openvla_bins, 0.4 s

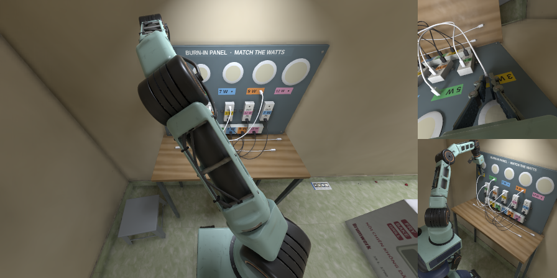R -179 -241 699, -2 38 93, -100 1 -2, 11. Base. Camera 683, 0 -69 -72

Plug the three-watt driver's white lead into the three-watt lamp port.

128 129 127 128 127 128 39 128 128 128
